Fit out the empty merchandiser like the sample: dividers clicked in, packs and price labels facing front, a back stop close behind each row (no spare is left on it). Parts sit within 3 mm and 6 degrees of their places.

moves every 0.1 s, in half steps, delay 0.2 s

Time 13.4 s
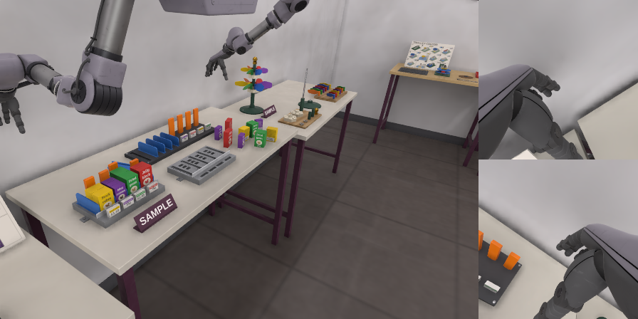C528 R475589649500600500416500554096t515488623i526605624m505606625r484606622l460602603e558496608 L325594479500600500584500446096t515512623i526395624m505394625r484394622l460398603e419551431

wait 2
Rr501490501l500498501
Rr504458494l505476507
Rr505437467l511447495
Rr504449447l512440467
Rr501477457l507461453
Rr500496479l502489466
Rr500499493l499501485
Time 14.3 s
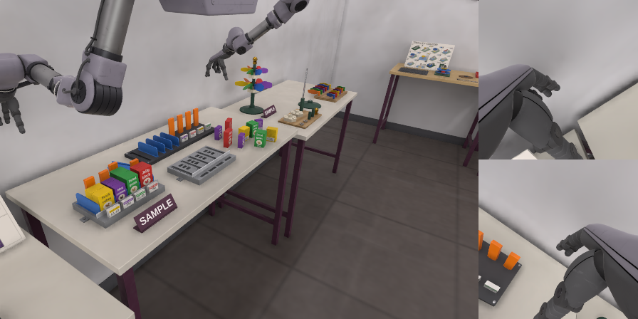C528 R475589649500600500416500554096t515488623i526605624m505606625r489543591l471548598e558496608 L325594479500600500584500446096t515512623i526395624m505394625r484394622l460398603e419551431

Rr500500495l500501494
R486494502t500503501i500497501m500496500r500501496
R465484504t500507501i499493501m500493500
R446482486500498500500t500510501i499490501m500490500
R436486460500496500500t500511501i499490500m500489500
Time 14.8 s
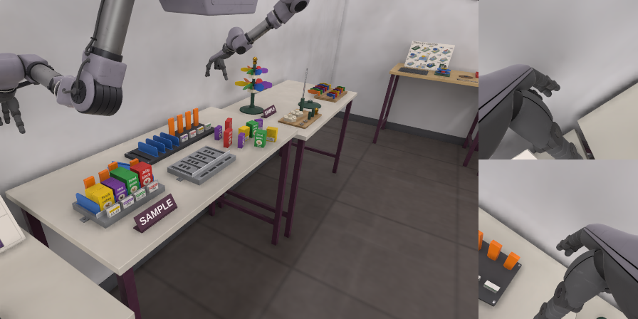C528 R474589649500600500416500554096t515488623i526605625m505606625r489540567l473537560e558497607 L325594479500600500584500446096t515512623i526395624m505394625r484394622l460398603e419551431

R461496432500494500500t500510500i499490500m500489500
R505504414t500511500i499490500m500489500
R536514421t500511500i499490500m500489500
R535518439500498500500t500511500i499490500m500489500
R520514467t500511500i499490500m500489500
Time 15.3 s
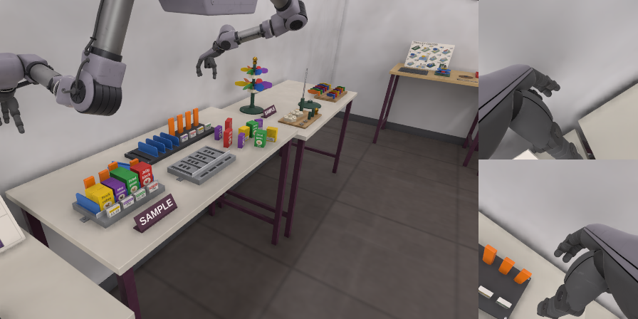C528 R465586637500600500414500551069t515504625i524588626m505589625r489540566l473537560e559511598 L325594479500600500584500446096t515512623i526395624m505394625r484394622l460398603e419551431

Rt500510500i499489500m500489500
Rt500509500i499489500m500489500
Rt500509500i499489500m500489500
Rt500510500i499493500m500495500
Rt500506500i499494500m500495500
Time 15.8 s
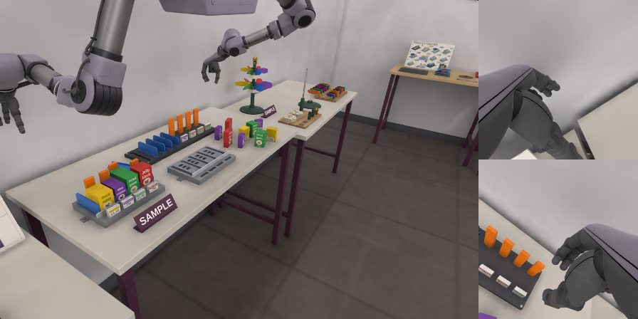C528 R470589629500600501414500550037t515520625i523572626m505571625r489540566l473537560e563509594 L325594479500600500584500446096t515512623i526395624m505394625r484394622l460398603e419551431

Rt500504500m500497500 B499498503
Rt500502499i500497499m500498499 B496493515
R502500500t501511497i500494498m500495498r500500498l500500498 B491485532
Rt500502500i500500499m500499500r500499500l500500499 B487476548
Rt500504499i500498500m500498500r500500499 B483469560
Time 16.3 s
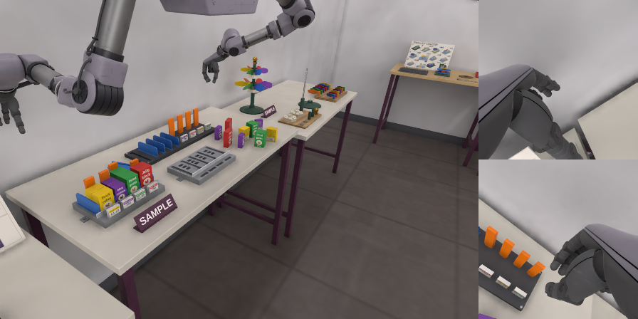C528 R469589629500600500413500549019t515529625i522562626m505563625r489540566l473537560e563509596 L327594477500600500585500448096t515512623i526395624m505394625r484394622l460398603e421551431

Rt499496501i500503501m500502501r500500501l500500501 B482466566
B482466569
B483468564
B485473554
B489481539
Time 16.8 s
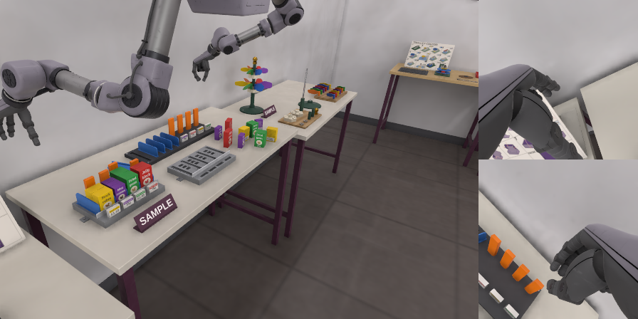C528 R456589633500600500404500529015t515532624i522562625m505562625r489540566l473537559e554509621 L349594454500600500594500467096t515512623i526395624m505394625r484394622l460398603e451551429

B494489523
B497495512
B494495515
B486489530
B478482548
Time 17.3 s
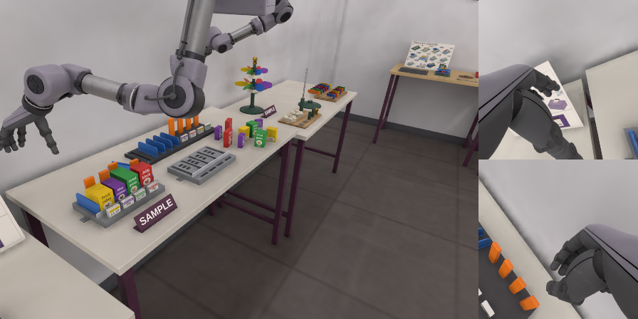C528 R447589634500600500401500516016t515531624i522562625m505563625r489540566l473537560e546509635 L365594443500600500598500480096t515512623i526395624m505394625r484394622l460398603e469551431

B473477560
B471474567
B471473568
B473475563
B476479555
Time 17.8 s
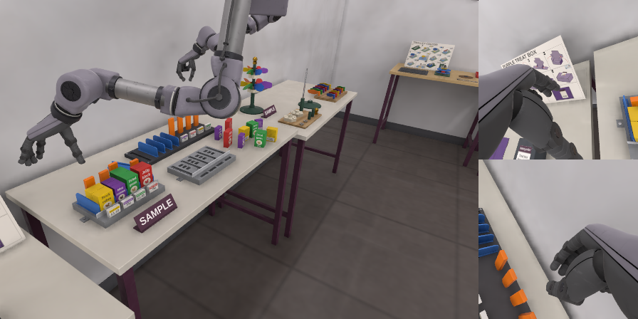C528 R440589630500600500400500501016t515531624i522562625m505563625r489540566l473537560e537509648 L388594429500600500600500495096t515512623i526395624m505394625r484394622l460398603e496551434

B482485540
B490491523
B495496511
B492498515
B484495530
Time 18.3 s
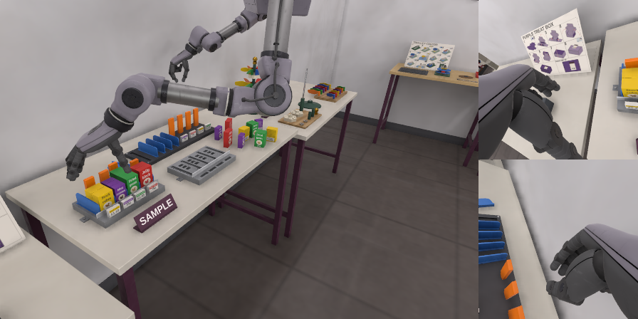C528 R432589625500600500402500481016t515531624i522562625m505563625r489540566l473537560e525509660 L421594417500600500599500515096t515512623i526395624m505394625r484394622l460398603e523551442

B474490548
B466486561
B462485568
B463485567
B466486563
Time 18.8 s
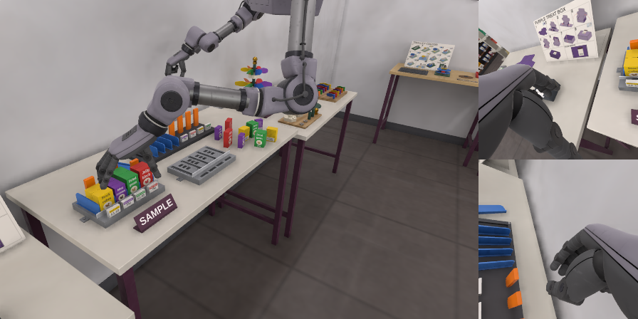C528 R429589617500600500405500469016t515531624i522562625m505563625r489540566l473537560e517509664 L446594409500600500596500528096t515512623i526395624m505394625r484394622l460398603e544551447

B472489552
B480492538
B489496520
B494499510
B491501516
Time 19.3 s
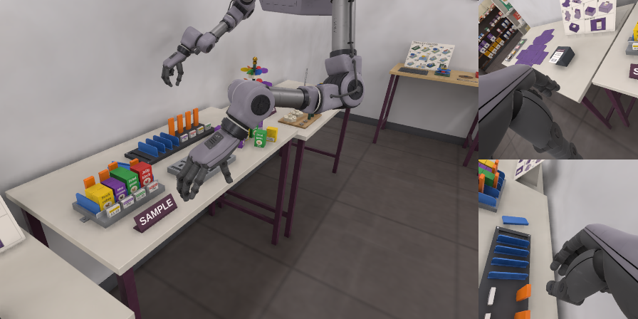C528 R429589605500600500414500450016t515531624i522562625m505563625r489540566l473537560e505509669 L488594405500600500588500547096t515512623i526395624m505394625r484394622l460398603e575551462

B481501534
B470500551
B463499562
B460498568
B461499566
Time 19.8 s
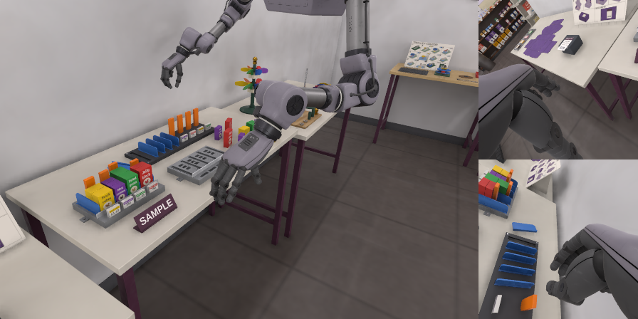C528 R430589596500600500419500441016t515531624i522562625m505563625r489540566l473537560e500509668 L509594403500600500583500555096t515512623i526395624m505394625r484394622l460398603e590551469

B465499561
B470499552
B479500536
B490500517
hold
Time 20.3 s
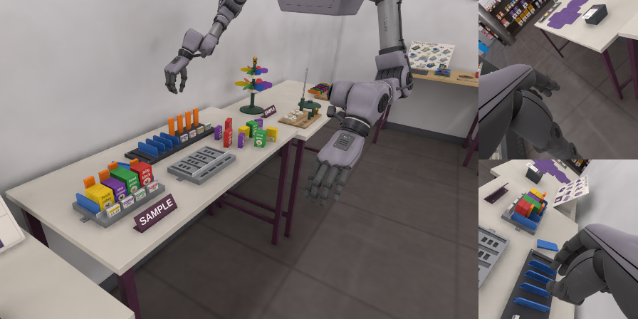C528 R439589578500600500435500424016t515531624i522562625m505563625r489540566l473537560e490509664 L560594409500600500568500573096t515512623i526395624m505394625r484394622l460398603e624551491

hold
hold
hold
hold
R500502500 L500502500
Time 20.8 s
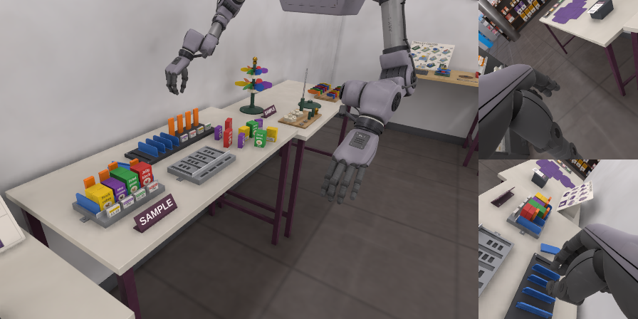C528 R440589576500600500437500422016t515531624i522562625m505563625r489540566l473537560e489509663 L566594410500600500566500575096t515512623i526395624m505394625r484394622l460398603e627551495

R500514500e500514500 L500514500e500514500
R500530500e498528500 L500530500e500532500
R500542500e500544500 L500542500e500542500
R500544498e504548498 L500544500e500544500
R500538498e496536500 L500538500e502542500
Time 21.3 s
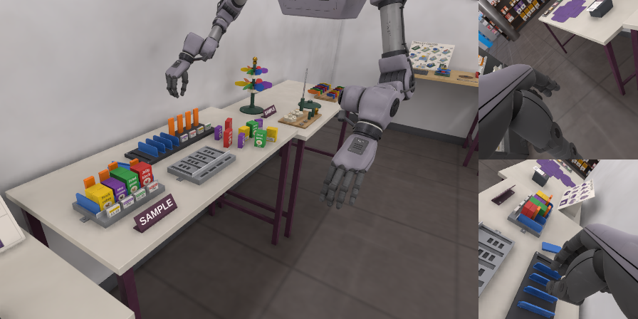C528 R440593576500600500437500422016t515531624i522562625m505563625r489540566l473537560e489512663 L566599410500600500566500575096t515512623i526395624m505394625r484394622l460398603e627554495

R500522500e492518502 L500522500e502526500
hold
hold
hold
hold
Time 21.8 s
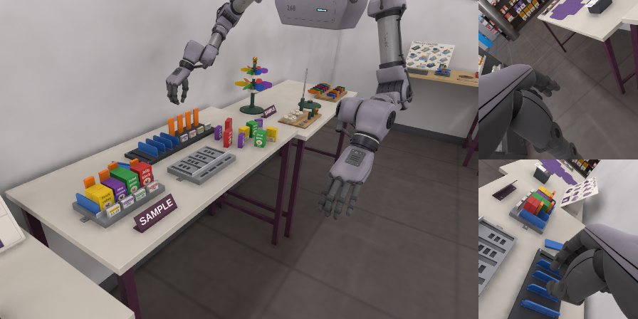C528 R440600576500600500437500422016t515531624i522562625m505563625r489540566l473537560e488520663 L566605410500600500566500575096t515512623i526395624m505394625r484394622l460398603e627562495

R494502498
R472512486500498500500
R448526471500494500500
R427550455500492500500
R413572447500490500500
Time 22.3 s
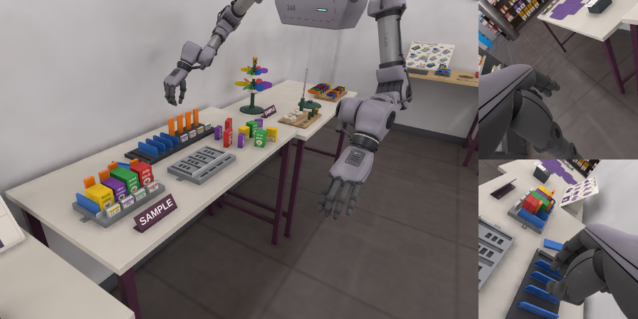C528 R438601575500600500437500422016t515531624i522562625m505563625r489540566l473537560e490524661 L566605410500600500566500575096t515512623i526395624m505394625r484394622l460398603e627562495

R413586443500490500500
R419590447500490502500
R437582459502492502500
R456566473502496502500
R478538490502498502500
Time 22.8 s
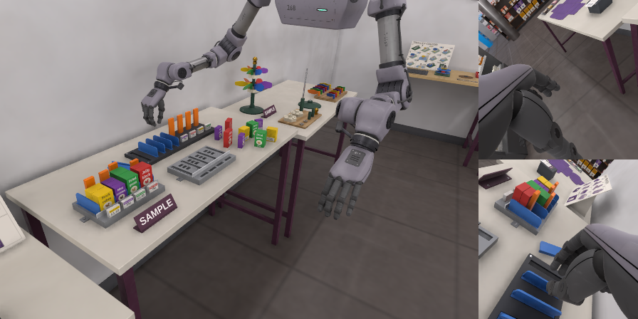C528 R415622561501600499445500417016t515531624i522562625m505563625r489540566l473537560e491553631 L566605410500600500566500575096t515512623i526395624m505394625r484394622l460398603e627562495

R492514500
hold
hold
hold
hold
R488524500
